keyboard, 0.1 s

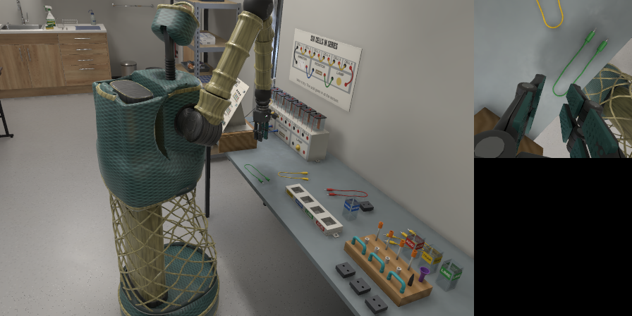R 165 770 1727, 3 100 -3, -70 0 -72, 32. Base. Camera 957, 2 46 89, 100 -5 0

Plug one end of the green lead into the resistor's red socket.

B 0 0 -2.9
